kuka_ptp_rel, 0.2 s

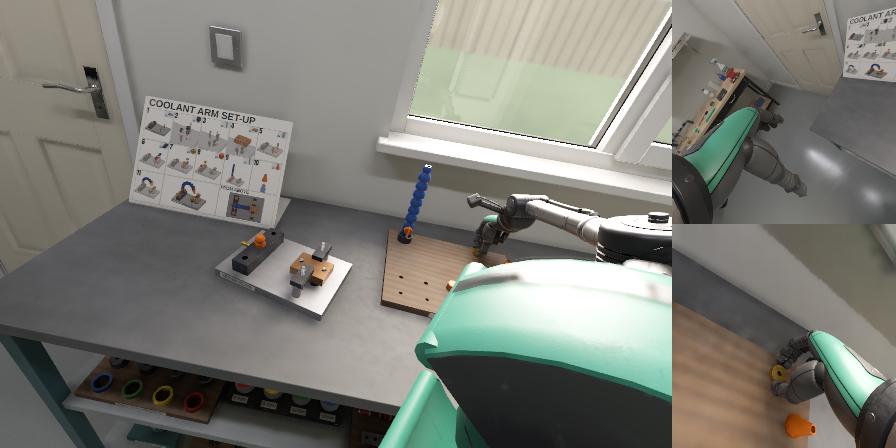R joints 98 109 -111 50 96 -36 15, 163 -892 41, 0 0 -100, 32 -95 0, 28, tips 15 25 125, 23 68 125, 7 66 126, -10 40 66, -21 39 59. L joints 122 -4 -49 55 51 -112 45, 555 -38 488, 0 0 -100, -100 0 0, 96, tips 15 12 123, 21 -106 124, 4 -106 125, -13 -107 122, -28 -104 102. Torso joints 200. Base. Head -53 26. Camera 135 -74 488, 45 -72 -53, -79 -60 14

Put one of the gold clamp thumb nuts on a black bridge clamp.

R: PTP_REL {A1 0.56, A2 -0.44, A3 -1.30, A4 -0.67, A5 0.84, A6 0.55, A7 -0.44}
R: GRIP(19.0)
R: SET_thumb({thumb_x 0.0, thumb_y 0.3, thumb_z -0.5})
R: SET_index({index_x 0.0, index_y -3.1, index_z 0.0})
R: SET_middle({middle_x 0.0, middle_y -3.8, middle_z 0.0})
L: PTP_REL {A1 0.02, A2 -0.05, A3 -0.02, A4 -0.09, A5 -0.01, A6 0.03, A7 -0.02}
